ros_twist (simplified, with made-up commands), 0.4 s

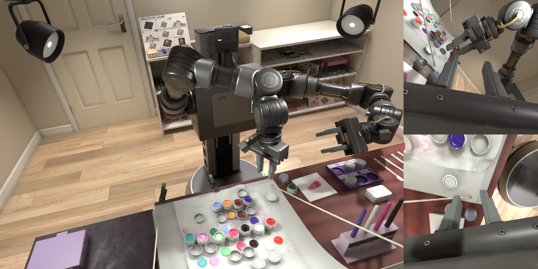R 526 -56 77, 2 -1 -100, -91 -42 -2, 32. L 538 125 151, -3 -100 0, -71 2 71, 41. Base. Camera 1029 -355 623, -81 17 -57, 26 96 -8

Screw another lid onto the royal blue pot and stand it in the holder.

right_twist: {linear: {x: 0.044, y: -0.220, z: 0.007}, angular: {x: 0.09, y: 0.00, z: 0.35}}
right_gripper: {position: 0.036}
left_twist: {linear: {x: 0.000, y: 0.000, z: 0.000}, angular: {x: 0.00, y: 0.00, z: 0.00}}
left_gripper: {position: 0.041}
cmd_vel: {linear: {x: 0.000, y: 0.000}, angular: {z: 0.000}}
